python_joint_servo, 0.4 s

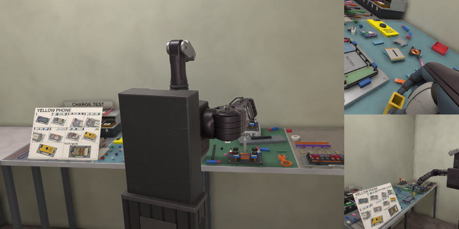R joints 87 2 -107 87 62 -36 71, 457 219 57, -22 28 -93, 79 62 0, 14, tips 13 21 105, 13 58 105, 5 37 63, -8 34 56, -17 33 50. Torso joints 612. Base. Camera -1014 -494 669, 87 43 -26, 43 -90 -5
arm.servo_j([1.517, 0.033, -1.870, 1.518, 1.076, -0.628, 1.242])
arm.gripper.move(0.014)
arm.move_thumb(0.013, 0.021, 0.105)
arm.move_index(0.013, 0.058, 0.105)
arm.move_middle(0.005, 0.037, 0.063)
arm.move_ring(-0.008, 0.034, 0.056)
arm.move_little(-0.017, 0.033, 0.050)
torso.move(0.612)
base.move(0.000, 0.000, 0.000)

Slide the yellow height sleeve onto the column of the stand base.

arm.gripper.move(0.006)
arm.move_thumb(0.013, 0.027, 0.103)
arm.move_index(0.013, 0.052, 0.104)
arm.move_middle(0.005, 0.037, 0.062)
arm.move_ring(-0.008, 0.034, 0.055)
arm.move_little(-0.018, 0.033, 0.050)
